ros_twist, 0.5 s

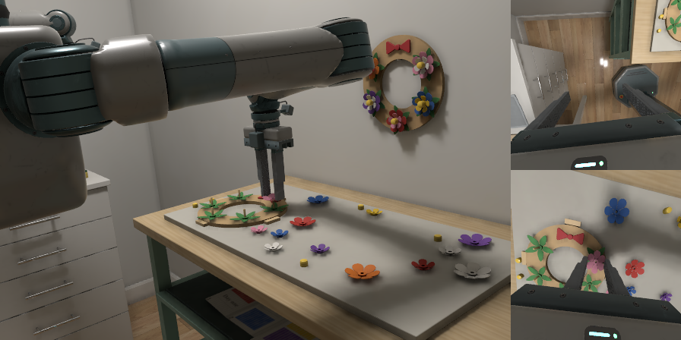R 591 -56 67, 0 0 -100, -4 -100 0, 40. L 352 475 274, 0 0 -100, 0 -100 0, 128. Base. Camera -174 -881 401, 64 73 -23, 74 -67 -9

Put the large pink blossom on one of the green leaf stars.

right_twist: {linear: {x: 0.000, y: 0.001, z: 0.000}, angular: {x: 0.00, y: 0.01, z: 0.00}}
right_gripper: {position: 0.046}
left_twist: {linear: {x: 0.000, y: 0.000, z: 0.000}, angular: {x: 0.00, y: 0.00, z: 0.00}}
left_gripper: {position: 0.128}
cmd_vel: {linear: {x: 0.000, y: 0.000}, angular: {z: 0.000}}
